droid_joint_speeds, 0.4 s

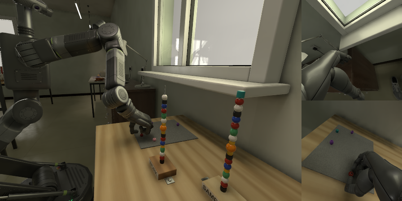R joints 114 29 130 103 -59 -63 -117, 340 -570 18, 10 20 -97, 89 -46 0, 11, tips 18 28 106, 17 65 108, 7 44 74, -10 40 66, -22 39 59. L joints 116 3 -80 82 73 -97 77, 496 -86 363, 0 0 -100, -100 0 0, 96, tips 15 12 123, 21 -106 124, 4 -106 125, -13 -107 122, -28 -104 102. Torso joints 243. Camera -2 -1010 315, 65 72 -25, 74 -67 2

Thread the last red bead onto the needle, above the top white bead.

[-0.08, 0.03, 0.07, -0.06, 0.06, 0.01, -0.03, 0.95, 0.000, 0.004, 0.000, 0.003, -0.017, 0.000, 0.000, 0.000, 0.000, 0.000, 0.000, 0.000, 0.000, 0.000, 0.000, 0.00, 0.01, 0.00, 0.01, 0.00, 0.00, 0.00, 0.00, 0.000, 0.000, 0.000, 0.000, 0.000, 0.000, 0.000, 0.000, 0.000, 0.000, 0.000, 0.000, 0.000, 0.000, 0.000, 0.000]
